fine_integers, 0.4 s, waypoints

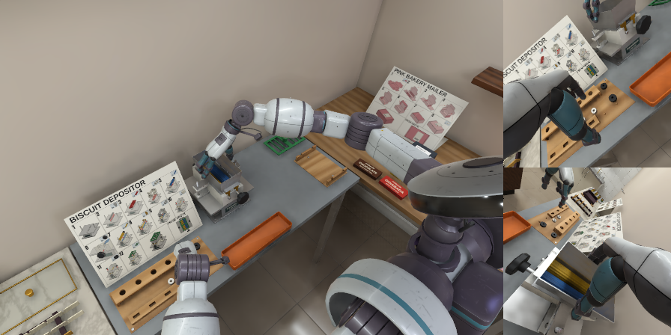R 808 19 1055, 19 0 -98, 0 100 0, 116, tips 21 -11 152, 34 128 154, 9 122 155. L 539 333 976, 0 -1 -100, -98 21 0, 60, tips 22 -2 154, 21 -111 155, 9 -54 92. Base. Camera 28 564 2052, 50 -47 -73, -66 -75 4
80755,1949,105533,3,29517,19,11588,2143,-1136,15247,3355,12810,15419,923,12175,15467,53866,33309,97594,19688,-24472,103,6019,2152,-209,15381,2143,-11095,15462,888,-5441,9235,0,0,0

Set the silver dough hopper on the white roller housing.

80815,1752,105408,-9,29511,-39,10096,2115,-619,15431,3379,12505,15435,923,11875,15467,54859,33301,96417,23134,-21277,47,4176,2154,-1310,15173,2359,-9379,13715,887,-5440,9244,8,-6,-3
